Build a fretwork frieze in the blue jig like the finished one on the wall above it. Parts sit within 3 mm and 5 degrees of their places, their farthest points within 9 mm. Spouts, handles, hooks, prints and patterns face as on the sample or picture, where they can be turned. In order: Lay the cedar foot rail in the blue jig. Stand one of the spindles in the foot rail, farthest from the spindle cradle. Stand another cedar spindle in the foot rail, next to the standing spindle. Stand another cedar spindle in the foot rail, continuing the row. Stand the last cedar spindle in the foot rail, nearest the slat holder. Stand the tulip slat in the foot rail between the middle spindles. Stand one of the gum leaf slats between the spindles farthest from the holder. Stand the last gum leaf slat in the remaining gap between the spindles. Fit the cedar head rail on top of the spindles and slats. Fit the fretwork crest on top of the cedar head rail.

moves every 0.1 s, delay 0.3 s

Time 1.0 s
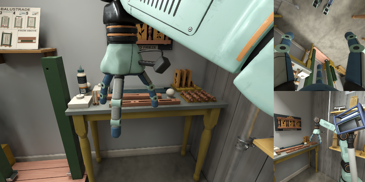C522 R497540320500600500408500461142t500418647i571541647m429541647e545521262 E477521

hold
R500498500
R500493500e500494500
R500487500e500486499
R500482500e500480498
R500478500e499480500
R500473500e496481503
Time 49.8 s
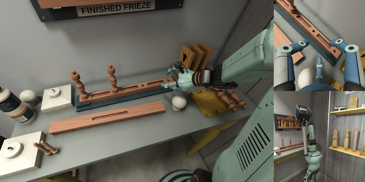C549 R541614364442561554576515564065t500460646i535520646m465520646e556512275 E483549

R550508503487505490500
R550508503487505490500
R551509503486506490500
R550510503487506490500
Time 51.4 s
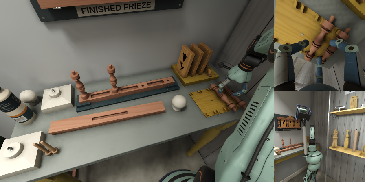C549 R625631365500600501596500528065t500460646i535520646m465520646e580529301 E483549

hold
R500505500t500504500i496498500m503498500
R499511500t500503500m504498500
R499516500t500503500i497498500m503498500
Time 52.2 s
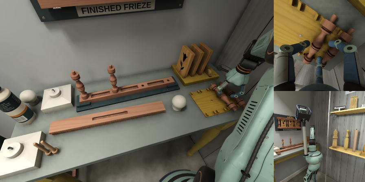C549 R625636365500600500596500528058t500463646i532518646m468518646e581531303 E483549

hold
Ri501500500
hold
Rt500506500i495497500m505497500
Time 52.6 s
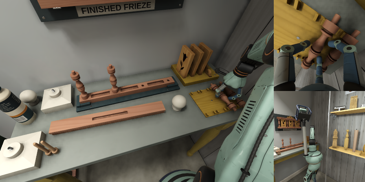C549 R624640365500600500596500528057t500463647i531518647m468518647e582532305 E483549

hold
Rt500506500m505497500
Rt500506500i495497500m505497500
Rt500506500i495497500m505497500
Rt500506500i495497500m505497500
Rt500501499i495497499m500499499
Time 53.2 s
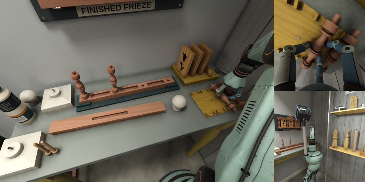C549 R624640365500600500596500528046t500469647i527516647m473516647e582532305 E483549

Ri495497500m500499499
Rt500505498i497498499m506496498
Rt500511497i493496497m512493496
Rt500514496i489494494m516490494
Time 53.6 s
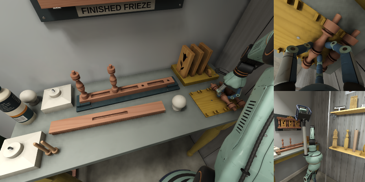C549 R624640365500600500596500528039t500473648i522513647m475515648e582532305 E483549

Rt500512496i489493494m514490494
R500498500m512490494
R500492500i490493495
R499484500
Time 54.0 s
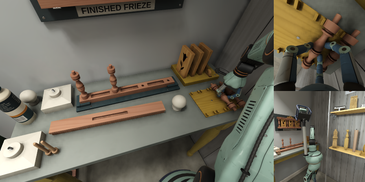C549 R624640365500600500596500528035t500474647i520513647m477515647e582532305 E483549

R492471501505499503500
R483462501511498506500
R476461501514498507500i490492495m512489494
R471464502516497508500t500512495m513489494
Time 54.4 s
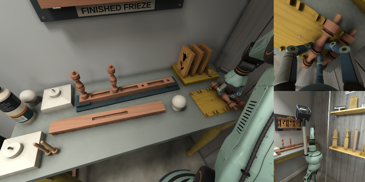C549 R624637365500600501596500528035t500474647i520512646m478515647e581531303 E483549

R466471503516496509500t500513495i489491494m514488493
R462477503516496509500
R457484504517497509500
R454490504517497509500
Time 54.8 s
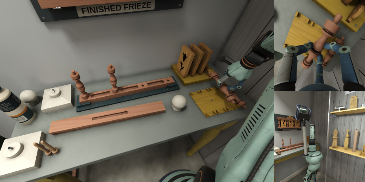C549 R614620367490597520595503532034t500474647i520512646m478515647e574521292 E483549

R452494505516496509500
R450496505516496509500
R450497505517497509500
R450497505517497509500i490491495m513488494
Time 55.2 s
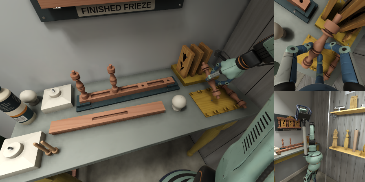C549 R595613369476587542592507538034t500474647i520512646m478514647e566515281 E483549

R452498504516496508500
R451498505517496509500
R451498505517496509500
R452498505516496509500
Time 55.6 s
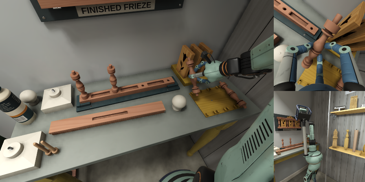C549 R573610372464571561589508544034t500474647i520512646m478514647e560513276 E483549

R450498505516496509500
R450498506517496509500
R450497506517496508500
R450498506517496508500
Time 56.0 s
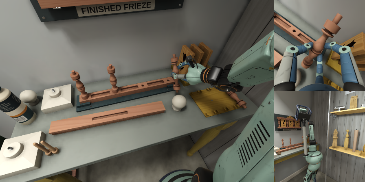C549 R552608374452549573586507551034t500474647i520512646m478514647e558513277 E483549

R450499506517496508500
R454502506516496508500m512487493
R466507504513497507500
R483511502509498505500
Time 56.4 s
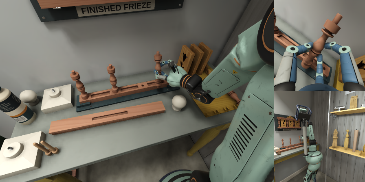C549 R530606377444523580582504557034t500474647i520512646m478514647e555516286 E483549

R494508500505498503500
R499503500
hold
Ri491490495
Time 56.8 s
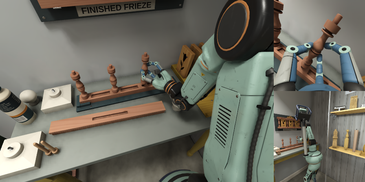C549 R515608379440502580580500560034t500474647i520512646m477514647e551524302 E483549

hold
hold
R499502500501500499500
R499504499502500498500
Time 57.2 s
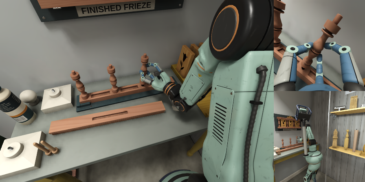C549 R515608379439500579579500561034t500474647i520512646m477514647e551526304 E483549

R499503499502500498500
R500502500
R500503500
R500504500
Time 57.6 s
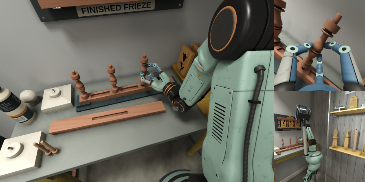C549 R515609379439500579579498561034t500474647i520511646m478513647e551526305 E483549

R500505500
R500506500
R500506500
hold
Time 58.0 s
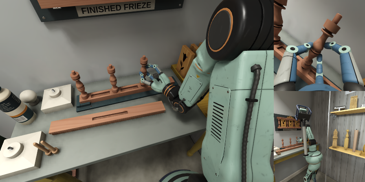C549 R514611379439500579579497561034t500474647i520511646m478513647e551528306 E483549

R500503500
Ri491491496m511488495
hold
hold
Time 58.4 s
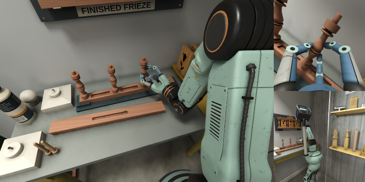C549 R514612379439499579579497561034t500473647i520511646m478513646e551529308 E483549

R500505501
R500508501
R501510501499500500500
R501509501
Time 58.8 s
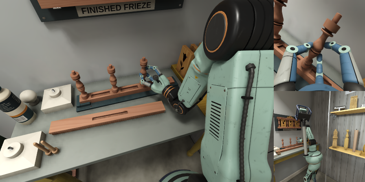C549 R514613379439499579579497561034t500473647i521511646m478513647e551529308 E483549

R501506501
hold
R500503501
R499501501
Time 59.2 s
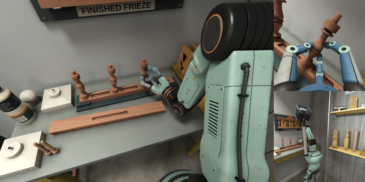C549 R515615379439499579579498561034t500473647i521511646m478513647e551531311 E483549

Rm509488494
R500501500
hold
hold
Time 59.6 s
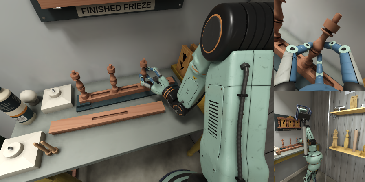C549 R515615379439499579579498561034t500473647i521511646m478513647e551531311 E483549

Rt500511496i493494496m508492496
Rt500504499i498498499m503497499
Rt500499500i501500500m499500500
Rt500497500i503501500m497501500
Rt500495500i504502500m495502500
Rt500485499i515509500m486507499
Rt500484499i513508500m489506500
Rt500490499i509506500
Rt500499500
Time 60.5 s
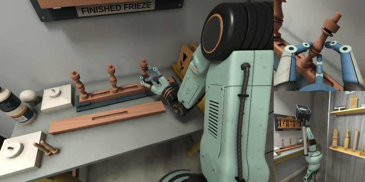C549 R515615379439500579579498561043t500469647i524513646m474515647e551531311 E483549

Rt500503500
R501500499
R505500494
R510497488499500499500t500501500
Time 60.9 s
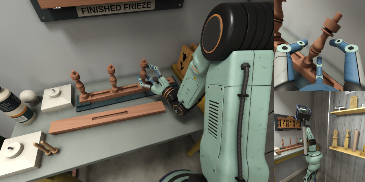C549 R515615379439500579579498561067t500456646i535520647m465520647e551531311 E483549

R515484483494501497500
R521473481488502495500
R533479484485503493500
R543491491483504492500
